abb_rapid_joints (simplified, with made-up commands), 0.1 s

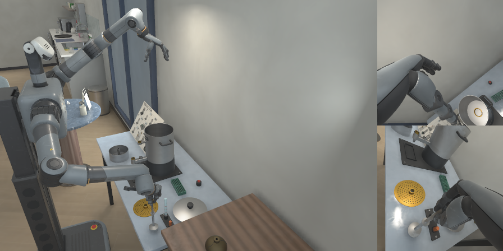R joints -2 72 -15 92 105 -53 -63, 466 -443 185, 0 1 -100, 59 81 1, 3, tips 16 36 123, 24 57 125, 6 54 124, -13 40 64. L joints 121 32 -66 41 -98 93 -145, 630 -25 780, 0 0 -100, -100 0 0, 96, tips 17 13 122, 29 -106 123, 6 -107 125, -18 -107 121. Torso joints 784. Base. Camera 251 -1392 1115, 34 82 -46, 93 -38 2
T_ROB_R: MoveAbsJ [-1.9,72.0,-14.9,92.5,104.7,-52.9,-62.9], v10, fine, tool0;
T_ROB_R: g_MoveTo 2.6;
T_ROB_R: Set_thumb [15.5,36.0,123.5];
T_ROB_R: Set_index [24.3,56.6,125.4];
T_ROB_R: Set_middle [5.6,53.7,123.7];
T_ROB_R: Set_ring [-13.2,40.3,63.7];
T_ROB_L: MoveAbsJ [121.4,32.1,-66.4,40.7,-98.4,93.4,-145.4], v10, fine, tool0;
T_ROB_L: g_MoveTo 96.0;
T_ROB_L: Set_thumb [16.8,12.6,122.0];
T_ROB_L: Set_index [29.1,-106.0,123.5];
T_ROB_L: Set_middle [5.6,-106.9,124.6];
T_ROB_L: Set_ring [-18.0,-107.0,121.0];
Set_torso [784.2];
Set_base [0.0,0.0,0.0];

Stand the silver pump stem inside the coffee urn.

T_ROB_R: MoveAbsJ [-4.0,75.9,-11.1,96.5,106.8,-54.3,-60.5], v200, fine, tool0;
T_ROB_R: g_MoveTo 0.0;
T_ROB_R: Set_thumb [16.7,42.3,122.1];
T_ROB_R: Set_index [23.5,51.2,123.7];
T_ROB_R: Set_middle [5.6,53.9,123.8];
T_ROB_R: Set_ring [-13.2,40.3,61.4];
T_ROB_L: MoveAbsJ [121.4,32.3,-66.3,41.0,-98.4,93.4,-145.3], v20, fine, tool0;
